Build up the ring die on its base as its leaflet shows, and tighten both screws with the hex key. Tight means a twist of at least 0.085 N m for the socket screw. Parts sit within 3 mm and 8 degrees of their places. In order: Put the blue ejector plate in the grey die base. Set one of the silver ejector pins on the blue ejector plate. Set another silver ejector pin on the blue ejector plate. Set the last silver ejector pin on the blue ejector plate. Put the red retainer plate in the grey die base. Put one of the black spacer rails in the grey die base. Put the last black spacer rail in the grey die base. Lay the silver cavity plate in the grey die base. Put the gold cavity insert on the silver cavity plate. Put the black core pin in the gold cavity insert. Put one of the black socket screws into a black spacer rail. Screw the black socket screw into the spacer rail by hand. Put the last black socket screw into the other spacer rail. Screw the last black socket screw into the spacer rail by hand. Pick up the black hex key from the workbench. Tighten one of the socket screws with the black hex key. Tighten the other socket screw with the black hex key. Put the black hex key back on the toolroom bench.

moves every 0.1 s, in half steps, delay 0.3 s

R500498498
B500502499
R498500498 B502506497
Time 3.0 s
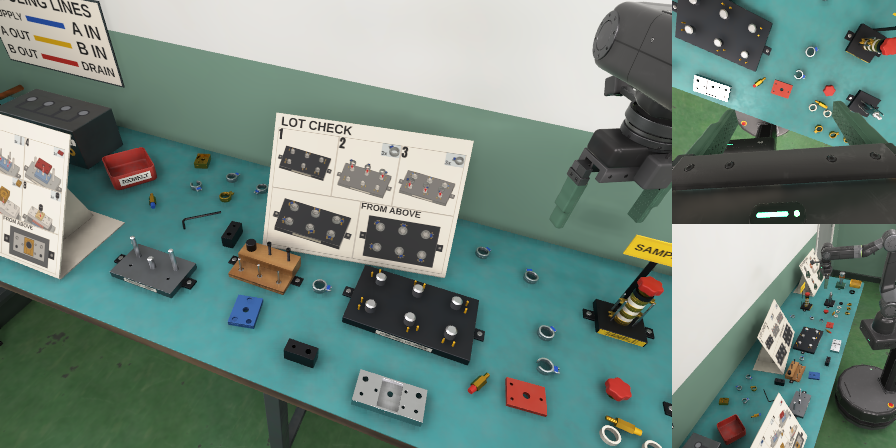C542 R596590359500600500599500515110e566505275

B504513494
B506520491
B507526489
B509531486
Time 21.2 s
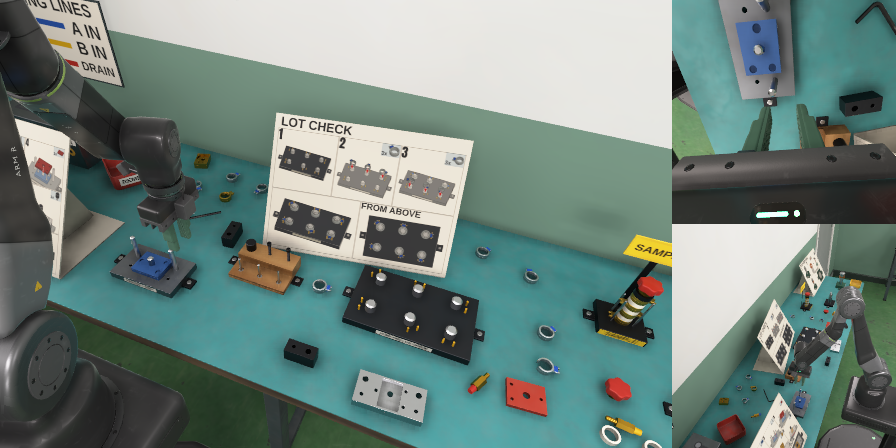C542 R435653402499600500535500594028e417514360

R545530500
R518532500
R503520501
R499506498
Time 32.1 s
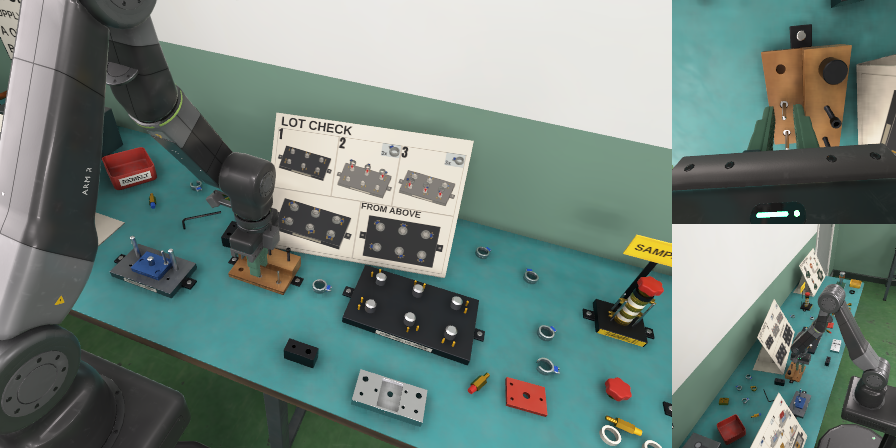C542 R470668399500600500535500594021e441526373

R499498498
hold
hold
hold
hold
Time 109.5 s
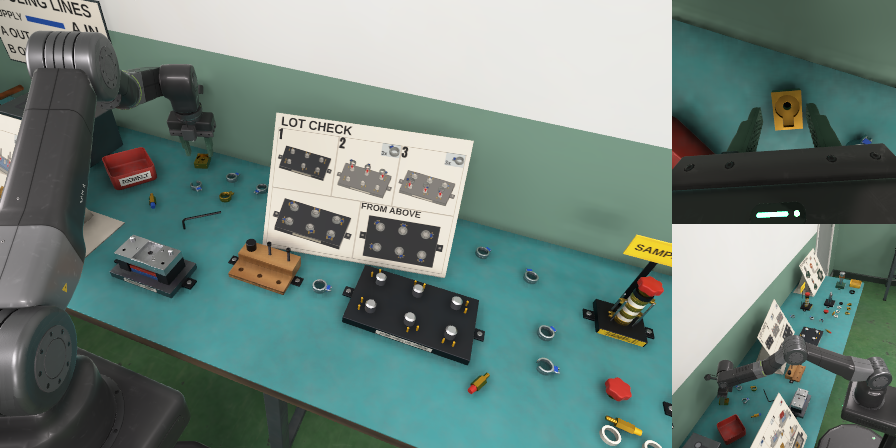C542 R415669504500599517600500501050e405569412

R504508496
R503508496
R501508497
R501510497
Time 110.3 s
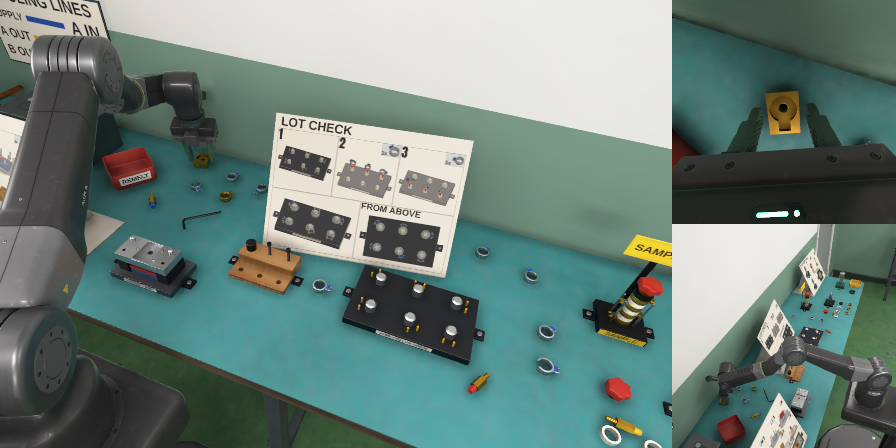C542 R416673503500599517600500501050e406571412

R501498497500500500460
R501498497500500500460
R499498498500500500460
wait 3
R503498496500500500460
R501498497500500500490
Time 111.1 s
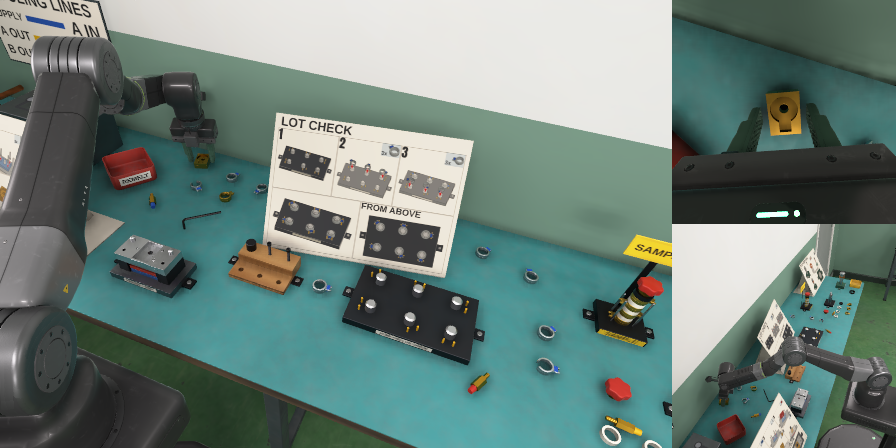C542 R416674503500599517600500501050e406571412

R501498497500500500490
R501498497500500500490
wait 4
R501474497
R502448495
R500432491
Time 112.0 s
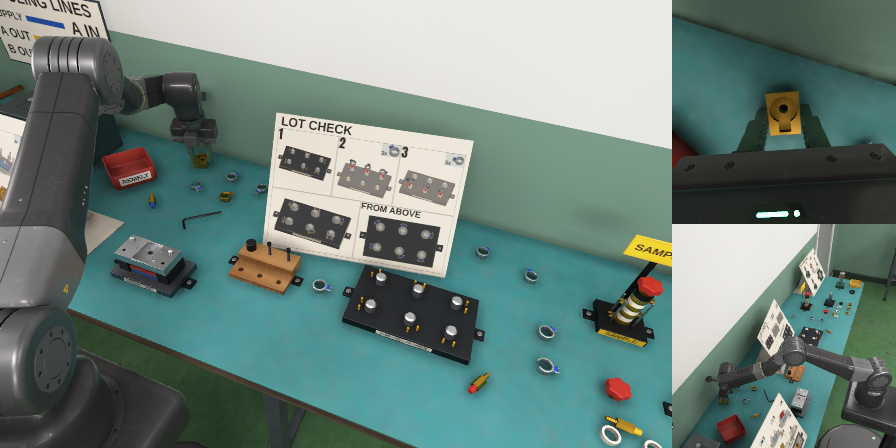C542 R416674503500599517600500501036e406571412

R502432486500502500500
R501434475500504500500
R500440460500504500500
R499450436500506500500
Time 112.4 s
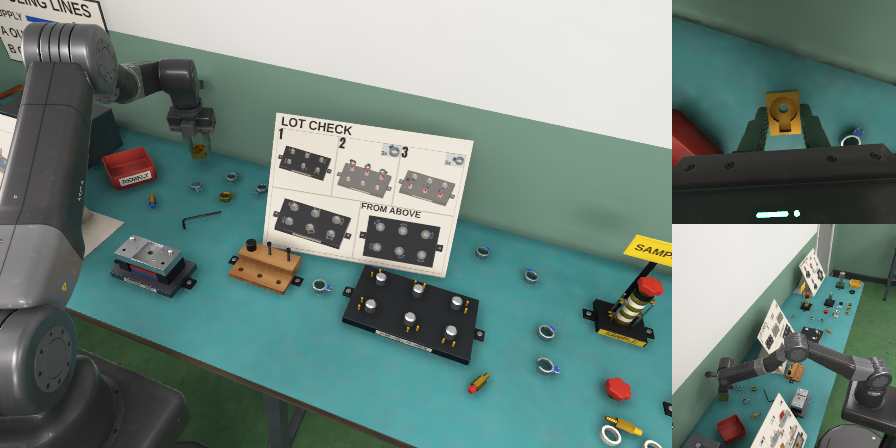C542 R416663502500599517600500501036e406565410

R500460411500508500500
R501474390501512502500
R499486377500512500500
R499492373500512500500
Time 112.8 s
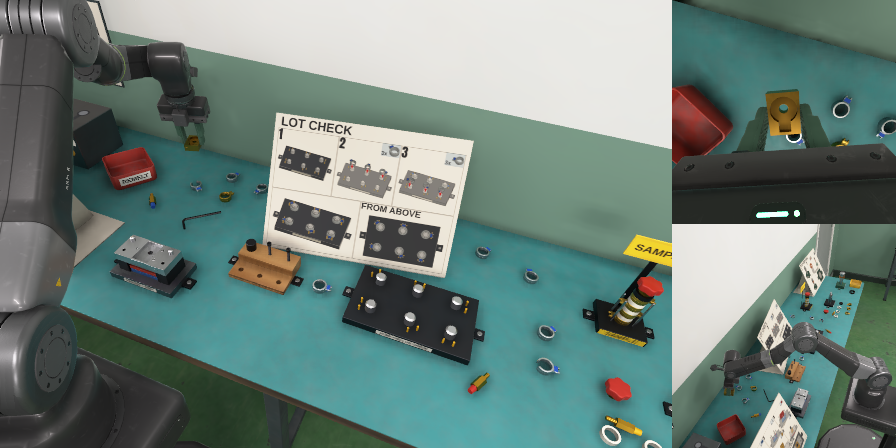C542 R416652492501599517600500497036e406552402

R499494373498512501500
R499494373498514501500
R500494375498514501500
R500494375500512500500
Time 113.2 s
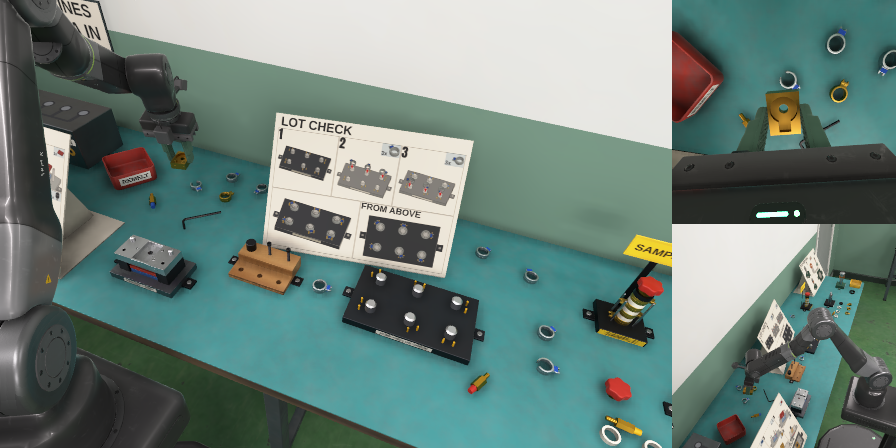C542 R415649465502598518599500488036e405533387

R499494373499512498500
R499494373497512499500
R500494375498512501500
R498498380500512500500
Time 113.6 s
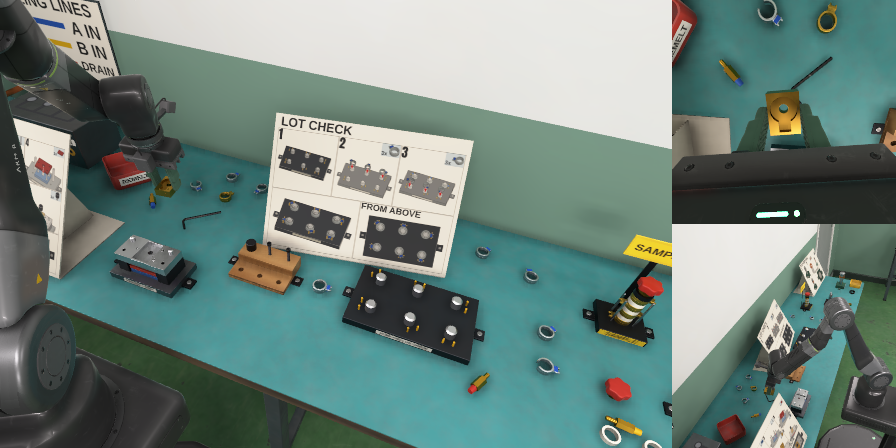C542 R415649438504598518598500478036e405521371

R498502389500512500500
R500510415498508501500
R501520444498506501500
R500530473
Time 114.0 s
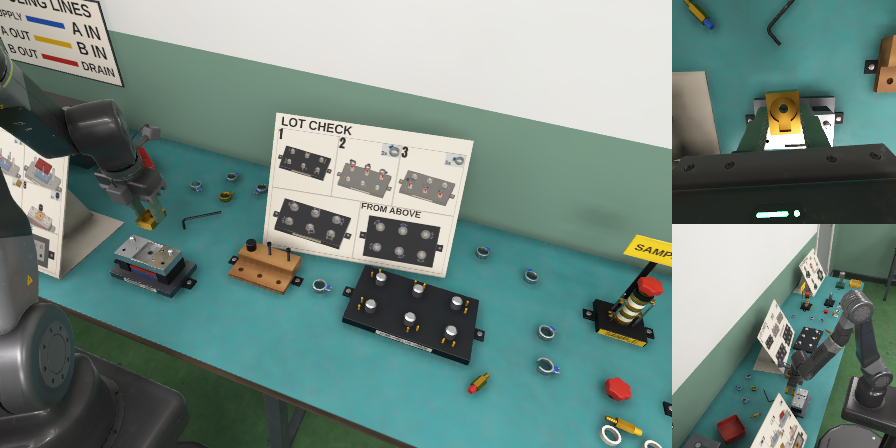C542 R414648411506598517595500469036e405512356

R500532491
R500524500
R500512500
R502504499
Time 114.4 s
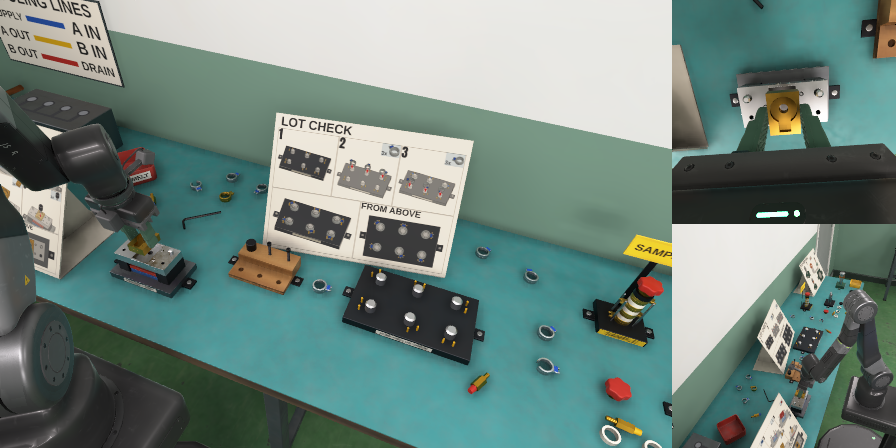C542 R414653401506599516594500465036e404511353

hold
hold
R499498498
hold
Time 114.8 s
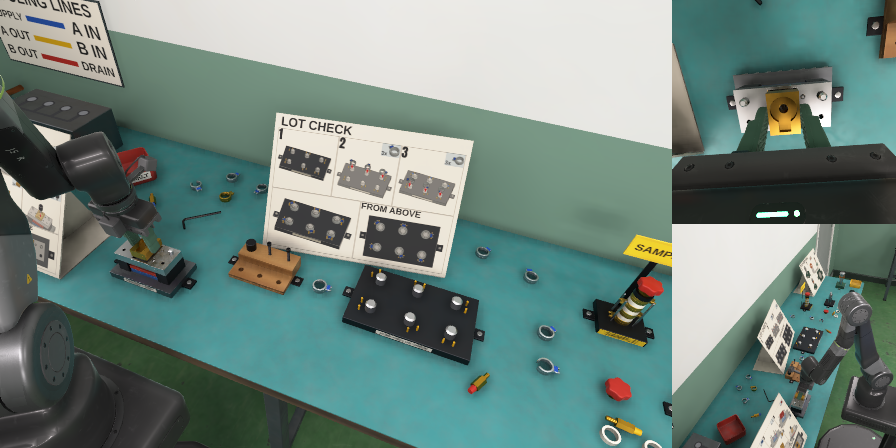C542 R414656401506599516594500466036e403513358

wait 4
R502500499
hold
hold
hold
R501498497501500502500
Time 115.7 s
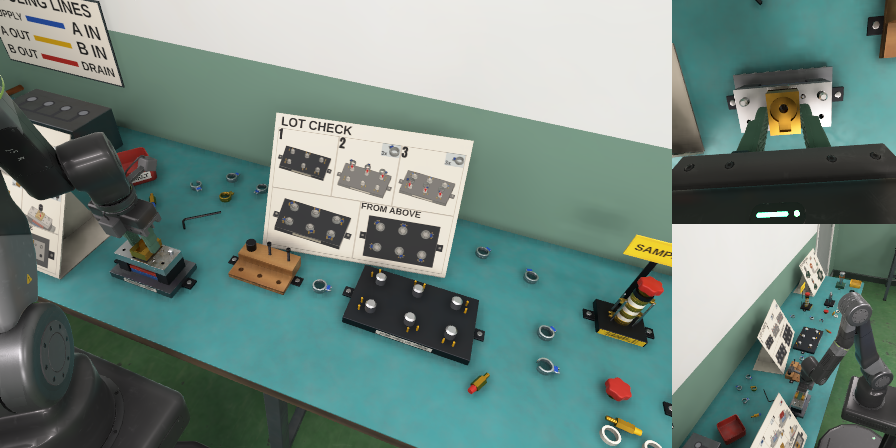C542 R414657401506599516594500466036e403514358

R501498497498500505500
R499498498497500508500
R499498498497500508500
R499500498497500508500
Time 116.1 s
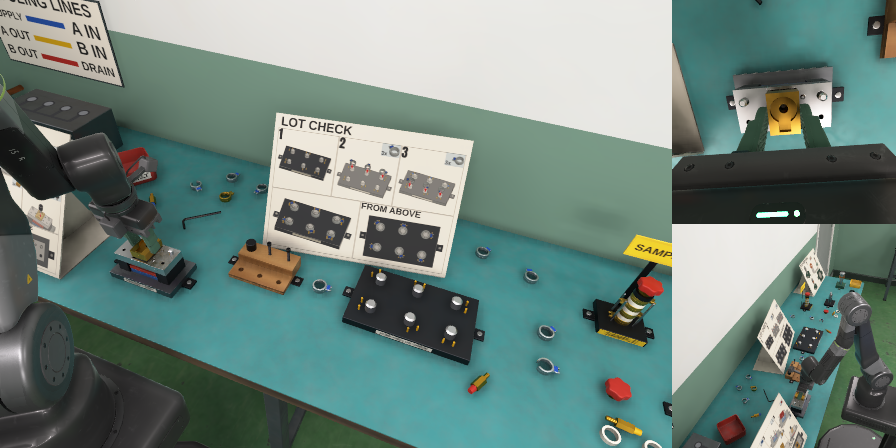C542 R414657401505599516594501465036e403514358

R500502500496500506500
R503504501
R504502500501500502500
R506500499501500497500
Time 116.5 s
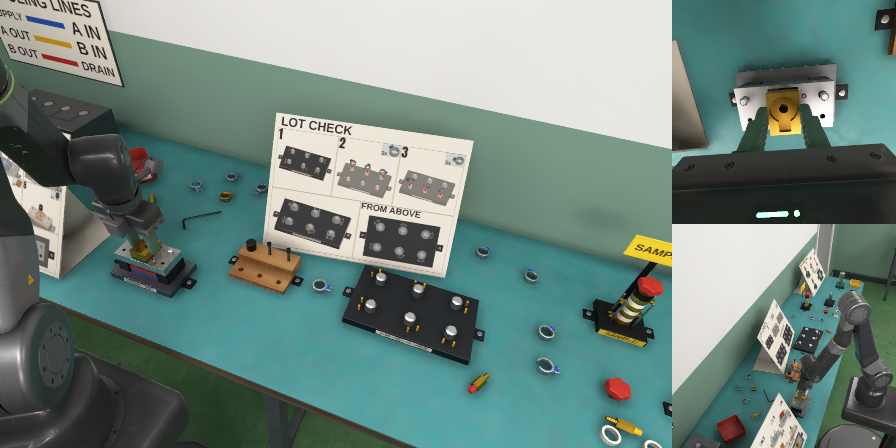C542 R414657401499599514594506465036e404514358

R504502498503500492500
R501504497504500489500
R501504497504500489500
R498504496503500492500
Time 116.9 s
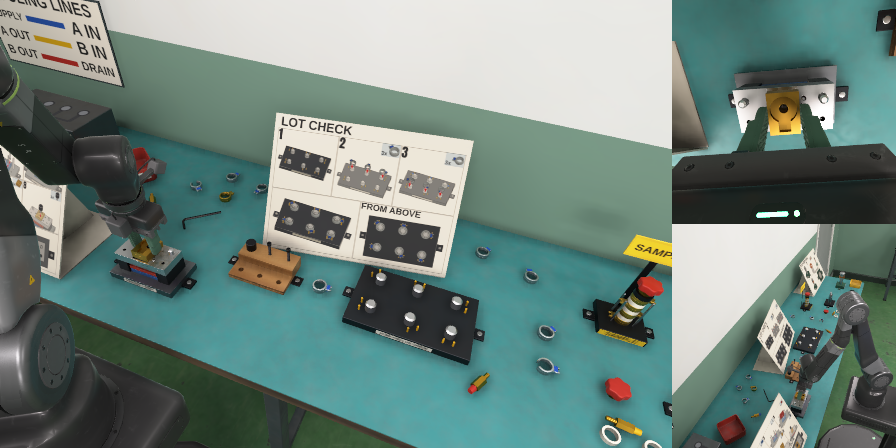C542 R414658402499599513594505466036e405514360

R498504496
R499504498
R499504498
hold
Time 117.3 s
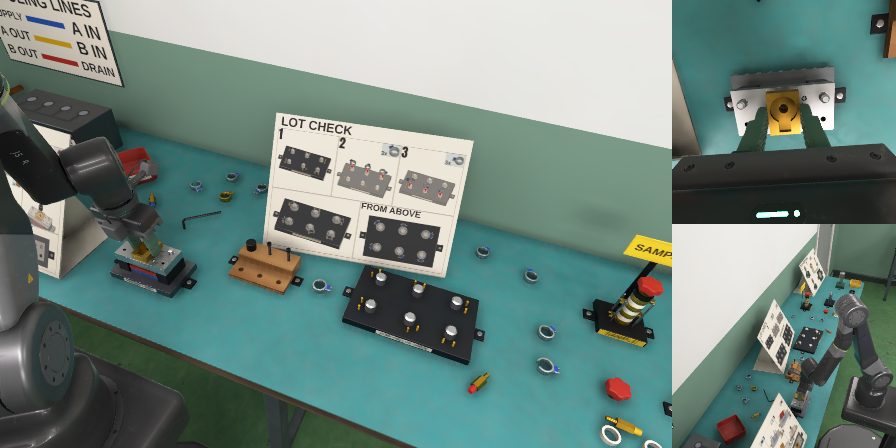C542 R414659401506599515594500465036e402515361

hold
R501502497500498500516
hold
hold
hold
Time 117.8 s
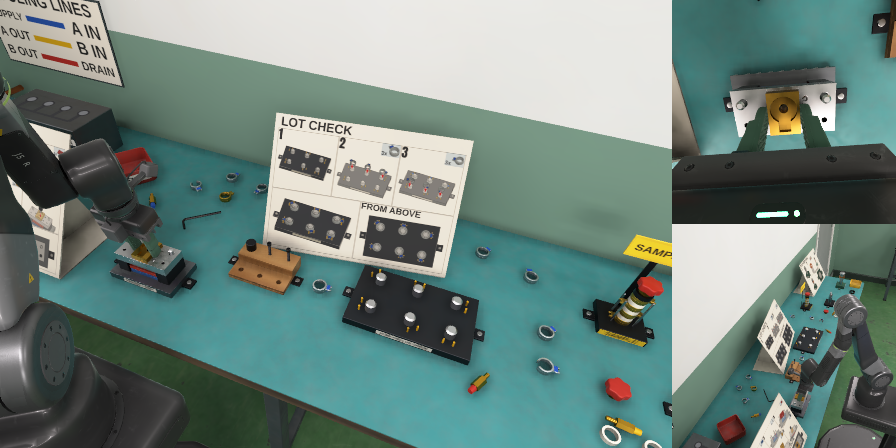C542 R414660401506599516594500466036e402516362

hold
hold
R503480501
R507464501500494500500
R520464504498482501500
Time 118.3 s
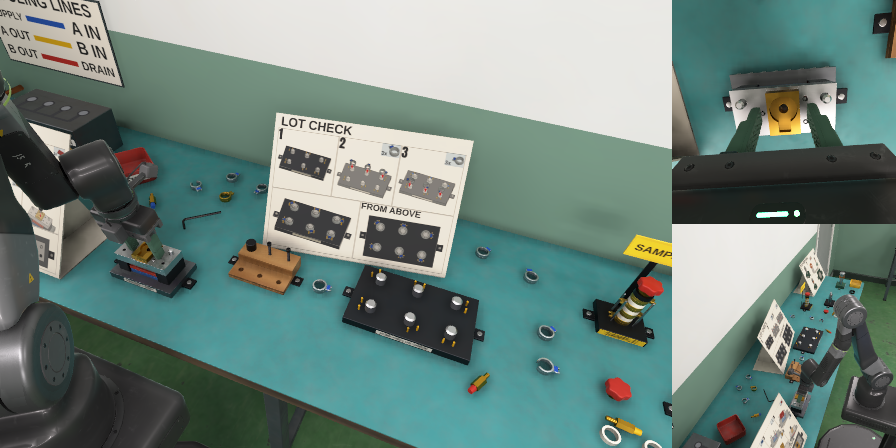C542 R414660401506599516594500466052e402516362

R536474509496468502486
R555482515494452501500
R566488516493440499500
R572494518493436499500
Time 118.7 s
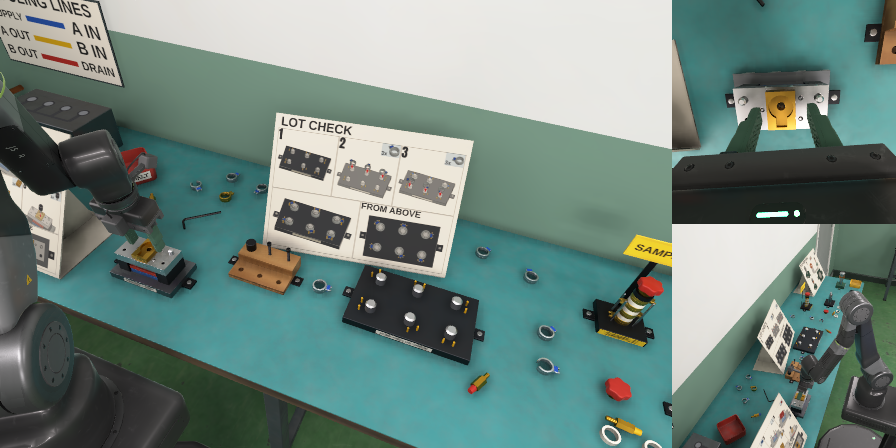C542 R416654402505599516596500472052e404512356

R573498519493434499500
R572502518494434496500
R573502517493434495500
R573500517495434494500
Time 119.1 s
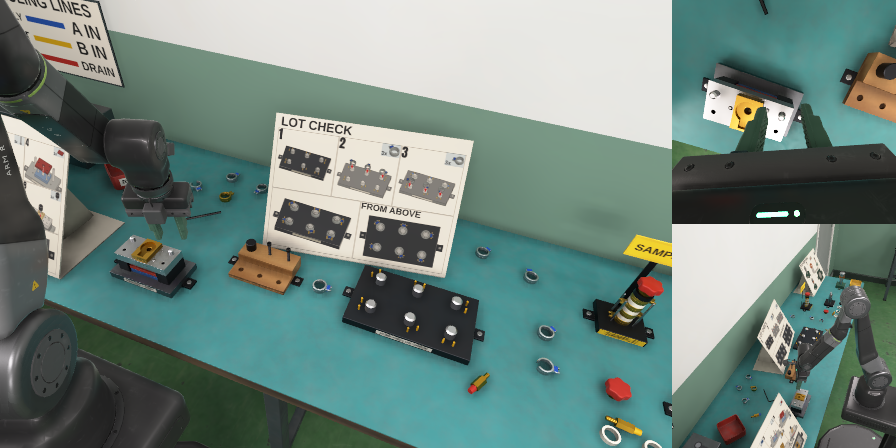C542 R429652405498599511599500513038e414512357

R574502519496434496500
R574506519495434494500
R572510518496436493500
R559516515497446495500
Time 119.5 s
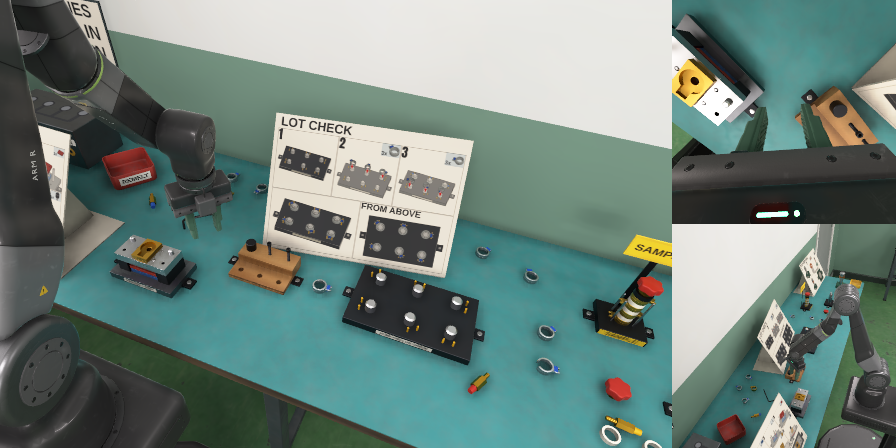C542 R445652409496600505581500559038e423516363

R546520511497458495500
R528526506500474496500
R512528501
R504518498502498499500
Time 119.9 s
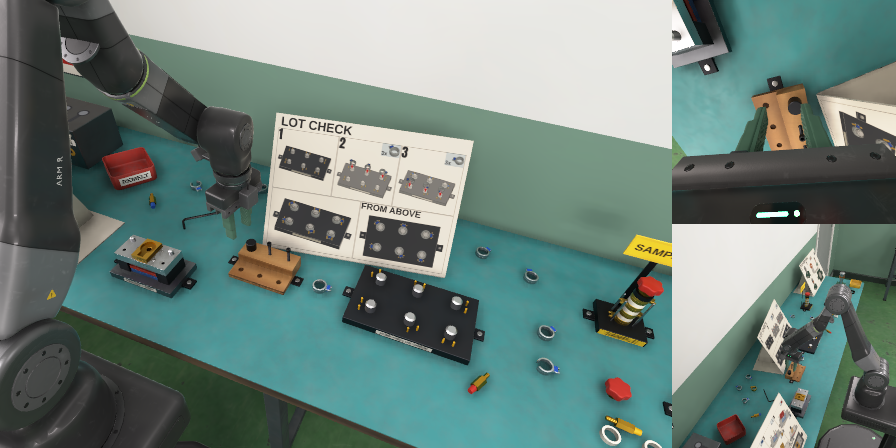C542 R460655413498600500546501589038e431520369

hold
R499500498500500500500
hold
hold
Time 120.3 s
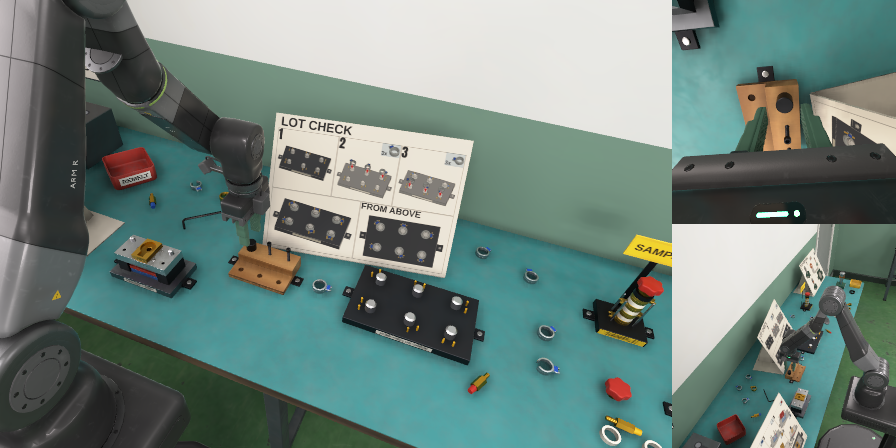C542 R464660414500600500535500594038e434524373

R500512500
R500526500
R499530498
R499524498
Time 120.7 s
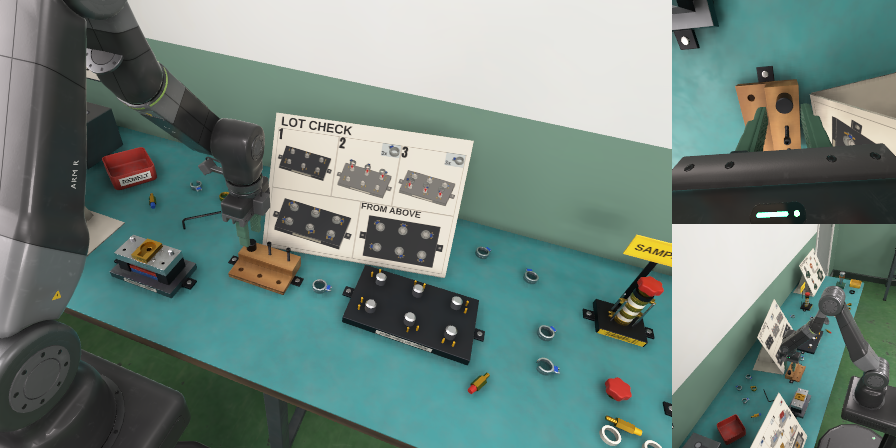C542 R464660414500600500535500594038e434524374

R498512496
hold
hold
R500498500500500500462
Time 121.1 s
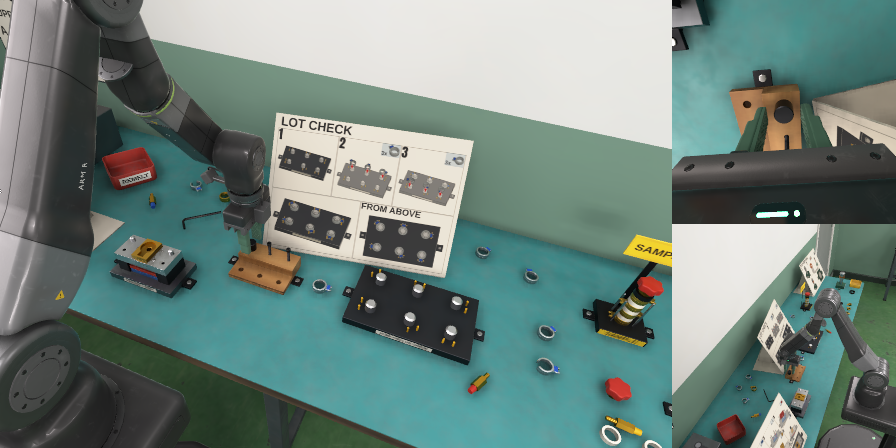C542 R464666415500600500535500594038e435528378

hold
R499500498
hold
hold
hold
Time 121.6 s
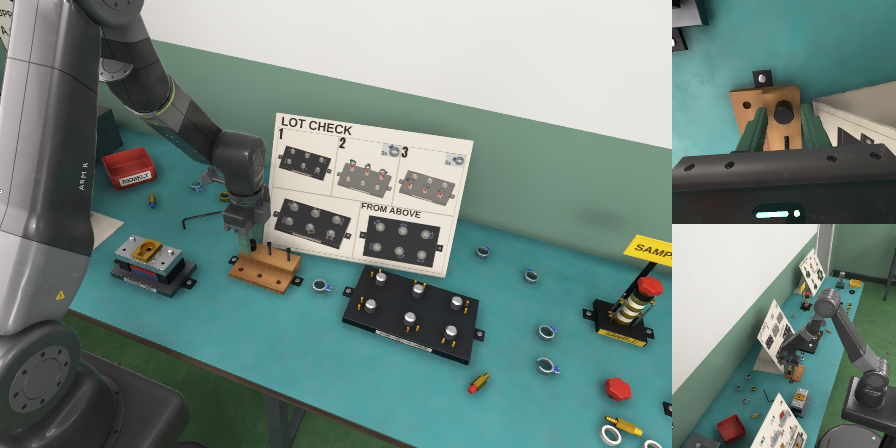C542 R464666415500600500535500594038e435528378

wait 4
R497498499
hold
hold
R499474498
R497450499
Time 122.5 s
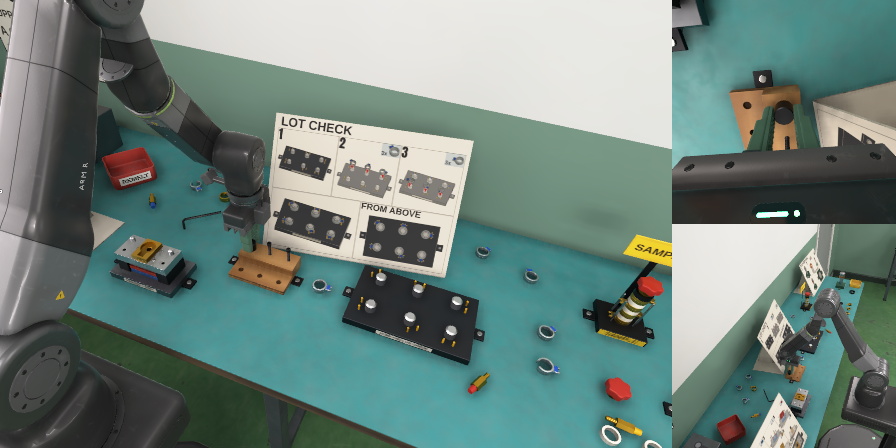C542 R464667415500600500535500594021e435528378

R491440496
R481440494
R464444491
R446452487
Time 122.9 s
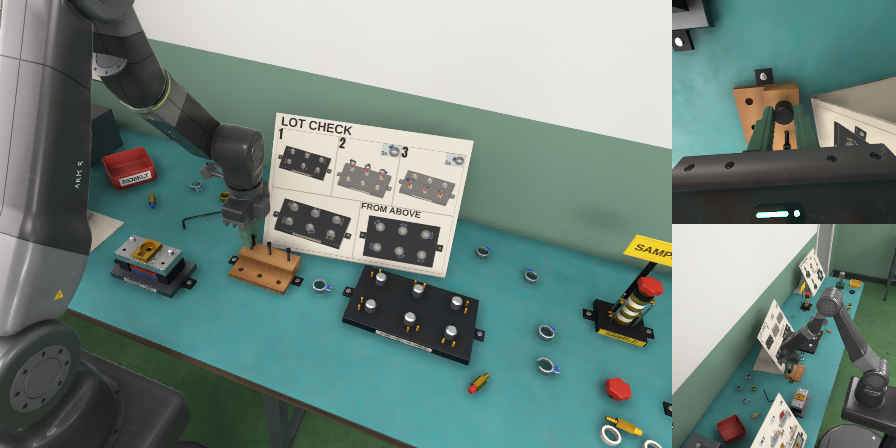C542 R464661415500600500535500594021e434525374

R422464479
R400474474
R387480472
R384486469
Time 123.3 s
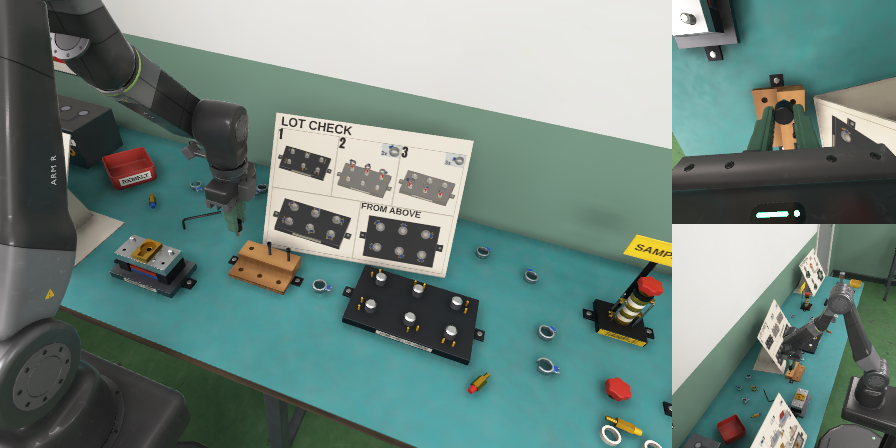C542 R457650413500600500535500594021e427517365

R386492470
R396496472
R419504478
R445514485
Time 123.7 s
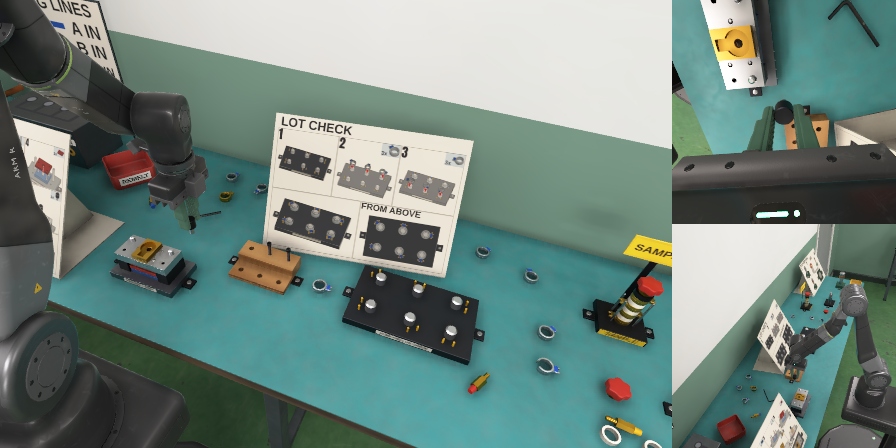C542 R433645407501600500535500594021e415512356

R474524493
R493528499
R500524500
R501514497
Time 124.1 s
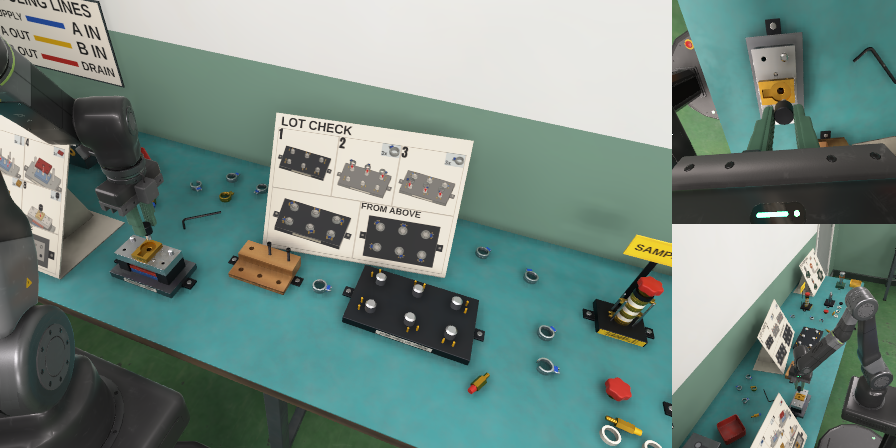C542 R415646403500600500535500594021e407511352

R501504497
hold
hold
R501500497
